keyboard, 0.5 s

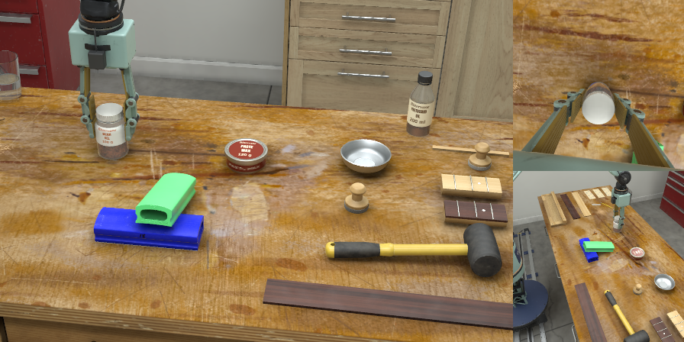R -307 952 1591, 0 100 0, 99 0 -11, 67. Camera 1019, 1 56 83, 100 -1 0

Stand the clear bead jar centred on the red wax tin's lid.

> d28 r61 s4 x17
